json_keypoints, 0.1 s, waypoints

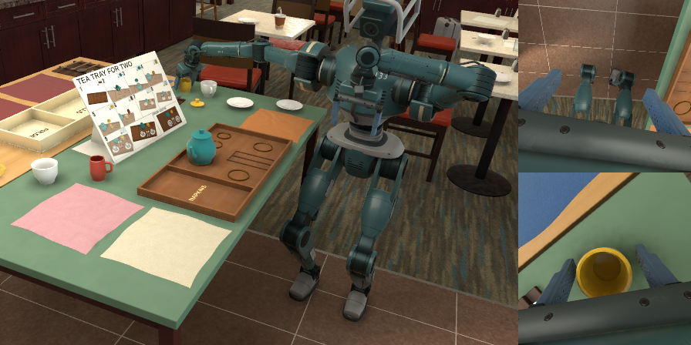R -46 -872 28, -11 -38 -92, -96 27 0, 79. L 408 84 259, 0 0 -100, 0 -100 0, 110. Base. Camera 1682 444 810, -77 -40 -49, -49 87 8
{"right": {"points": [-32.9, -825.9, 137.7, 2.0, -885.2, 27.7, -93.2, -858.7, 27.6]}, "left": {"points": [407.9, 83.8, 379.2, 408.0, 18.6, 259.3, 407.9, 148.6, 259.1]}, "base": [0.0, 0.0, 0.000]}

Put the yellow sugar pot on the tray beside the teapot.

{"right": {"points": [-33.0, -828.1, 132.2, 1.4, -887.4, 22.0, -93.9, -861.0, 22.5]}, "left": {"points": [407.9, 83.8, 379.1, 407.9, 18.7, 259.2, 407.9, 148.7, 259.1]}, "base": [0.0, -0.6, 0.001]}
